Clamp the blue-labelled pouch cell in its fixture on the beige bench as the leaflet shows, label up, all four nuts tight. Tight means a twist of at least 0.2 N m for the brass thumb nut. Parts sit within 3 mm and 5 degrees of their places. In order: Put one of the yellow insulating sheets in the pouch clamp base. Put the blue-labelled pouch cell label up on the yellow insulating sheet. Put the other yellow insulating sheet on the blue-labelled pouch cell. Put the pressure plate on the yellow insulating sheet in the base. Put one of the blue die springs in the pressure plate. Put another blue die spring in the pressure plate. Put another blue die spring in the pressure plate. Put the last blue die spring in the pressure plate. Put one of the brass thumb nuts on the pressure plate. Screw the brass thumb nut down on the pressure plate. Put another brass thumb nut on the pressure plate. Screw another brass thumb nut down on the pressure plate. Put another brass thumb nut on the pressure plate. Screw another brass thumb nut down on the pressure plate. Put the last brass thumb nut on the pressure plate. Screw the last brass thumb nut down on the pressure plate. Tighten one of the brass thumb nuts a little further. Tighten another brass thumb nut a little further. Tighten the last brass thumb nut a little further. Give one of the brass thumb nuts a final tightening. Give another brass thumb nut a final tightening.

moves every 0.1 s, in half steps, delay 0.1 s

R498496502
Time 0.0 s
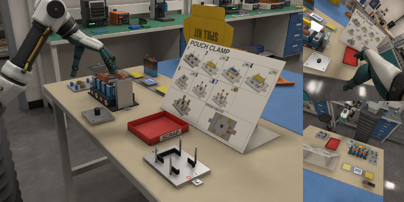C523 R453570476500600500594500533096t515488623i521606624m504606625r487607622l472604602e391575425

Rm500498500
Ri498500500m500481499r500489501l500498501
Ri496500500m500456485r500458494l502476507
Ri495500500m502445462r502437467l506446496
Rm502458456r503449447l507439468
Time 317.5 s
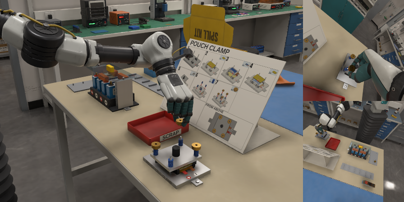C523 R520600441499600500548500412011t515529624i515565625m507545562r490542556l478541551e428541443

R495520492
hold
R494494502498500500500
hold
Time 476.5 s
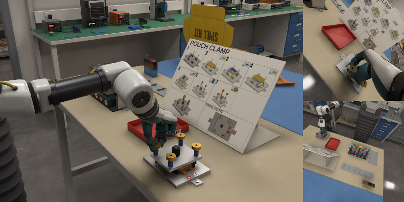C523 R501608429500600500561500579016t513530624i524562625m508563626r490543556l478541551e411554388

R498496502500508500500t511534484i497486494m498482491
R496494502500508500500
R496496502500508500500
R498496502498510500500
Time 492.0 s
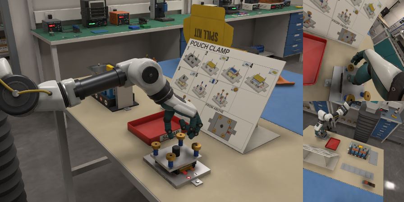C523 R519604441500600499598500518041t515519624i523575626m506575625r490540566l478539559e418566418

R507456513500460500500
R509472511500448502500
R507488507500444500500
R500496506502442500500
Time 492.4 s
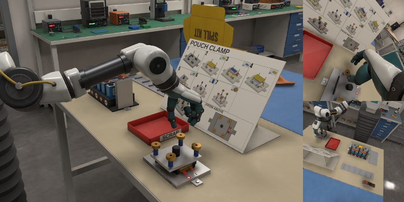C523 R521599443500600499587500550041t515519624i523575626m506575625r490540566l478539559e423560416

R496496502500442500500
R492498499500442500500
R489504493500444500500
R489516489500446500500
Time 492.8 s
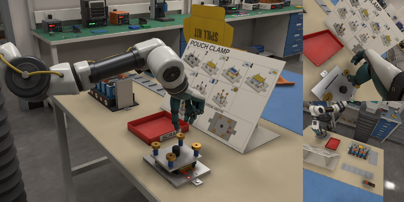C523 R521600442500600499558500582041t515519624i523575626m506575625r490540566l478539559e429553417

R487528489500454500500
R490536495500472500500
R492536499
R494520500500498500500
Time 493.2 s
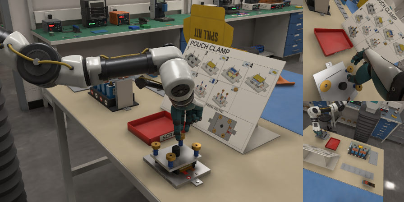C523 R519608441500600500538500592041t515519624i523575626m506575625r490540566l478539559e434548422

hold
hold
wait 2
Rt500504500i500495500m500495500
hold
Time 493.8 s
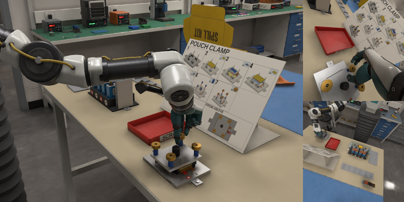C523 R519609441500600500538500592041t515519624i523575626m506574625r490540566l478539559e435548423

Rt500504500i500495500m500495500
Rt500504500i500494500m500495500
Ri500495500m500495500
Rt500503500i500494500m500495500
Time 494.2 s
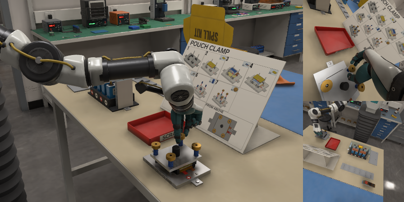C523 R519609441500600500538500592029t515524624i523567626m506568626r490540566l478539559e435548423

Rt500504500i500494500m500494500
Ri500494500m500495500
Rt500504500i500499499m500499499
Rt500505499i499495498m500496498
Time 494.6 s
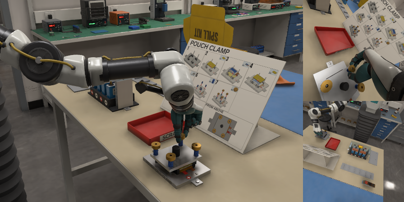C523 R520608441500600500538500592021t515527624i524563626m506563626r490540566l478539559e435548423

Rt501519494i498489496m500490495r500500498l501500498
Rt503530488i497483494m499484493r500500497
Rt504533486i497481493m499483492l501500497
Ri497481493m499483492r500500497
Rr500500497l501500498
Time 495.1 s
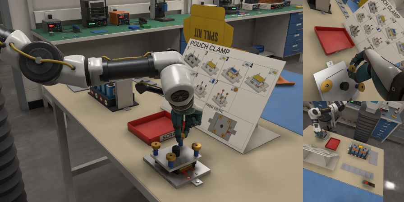C523 R519609441500600500538500592017t516530624i524562625m505561625r490540563l479539556e434548423

Rt503531487l500500498
Rr500500497l500500498
R496494500500502498500t501528489i497482494m501486494l500500498
R498494500500510498500t500522492i498486495m501489495r500501497l500501498
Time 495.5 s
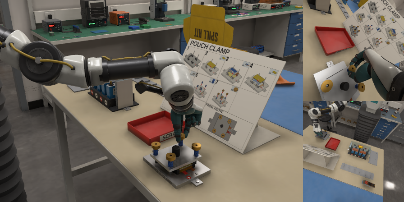C523 R519609441500600500538500592016t516530624i523562626m504561625r490540559l479539554e434548422

R498496500500518500500l500501498
R496496500500522500500r500501498l500501498
R496494500500522500500r500501498
R496496500500522500500t502524491i497486495m500488495l500501499
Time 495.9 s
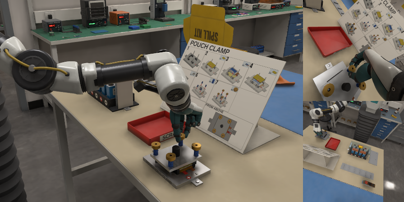C523 R519609441500600500550500587017t514529624i524561625m505561625r490541557l478541552e431552420

R496496498500524500500t503525491r499501499
R496494498500524498500t505526491i497486495r499502499
R498496498500522498500t506529489i497484494m500485493
R498496498500522500500t508531487i497482493m500483492
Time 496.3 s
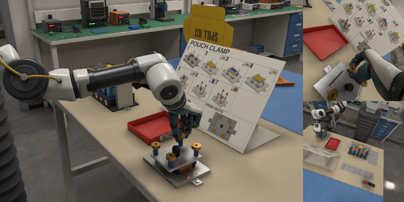C523 R519609441500600501565499576016t511530623i524561625m506562626r490543556l478542551e425557416

R498496500498524500500t508532487
R498496498498524500500
R498494498500522500500t510532486i497484493m499483491
R498496498500516500500
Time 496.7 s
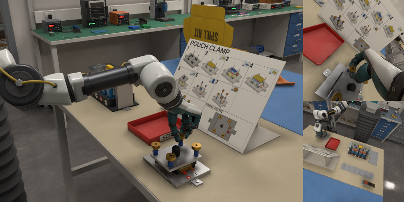C523 R519609441500600501577500564016t509530623i524559625m507562626r490543556l478542551e423560415

R498496498498512500500t513532486m498482491
R498494498498510500500
R498494498498508500500
R498494498500508500500t514532486
